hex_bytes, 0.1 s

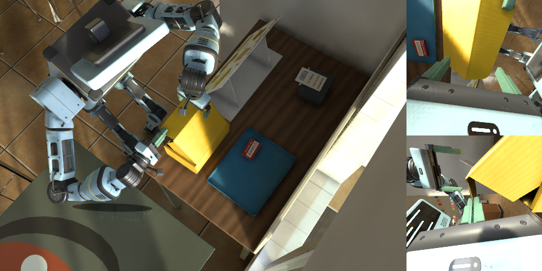R -219 1229 533, 59 -1 81, 16 98 -11, 2. L -106 1175 608, -9 99 6, -78 -11 61, 104. Base. Camera 2269, -5 92 39, 100 6 0

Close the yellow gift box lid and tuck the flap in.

7B484D7FC80280375DFFF8377EF8707B57F77EC0DF800800800
